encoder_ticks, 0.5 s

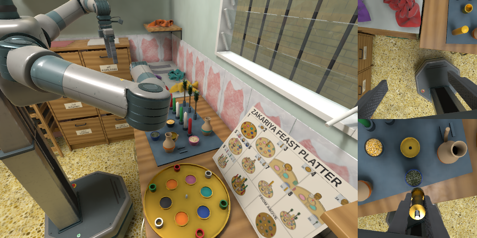R joints 77 57 -91 135 -103 87 -67, 427 -257 127, 0 0 -100, -57 -82 0, 25. L joints 113 47 -96 135 -71 87 -93, 415 196 325, 0 0 -100, 0 -100 0, 128. Torso joints 807. Base. Camera 204 -938 633, 42 70 -57, 86 -51 0
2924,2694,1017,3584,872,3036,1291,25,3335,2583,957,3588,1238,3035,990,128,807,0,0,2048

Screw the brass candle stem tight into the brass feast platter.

2894,2934,1025,3555,879,2972,1029,0,3335,2583,956,3587,1238,3036,989,128,807,0,0,2048
